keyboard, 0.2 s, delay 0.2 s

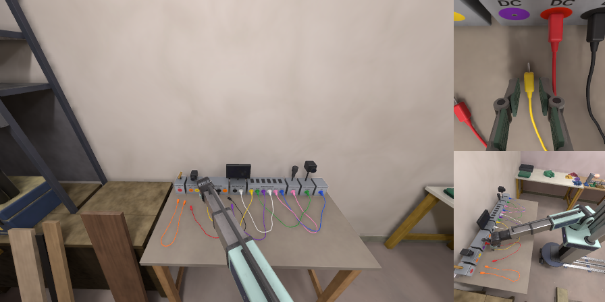R -129 821 741, 0 95 32, 100 0 1, 26. Base. Camera 1691, 0 50 86, 100 0 0

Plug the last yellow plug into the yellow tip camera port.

-
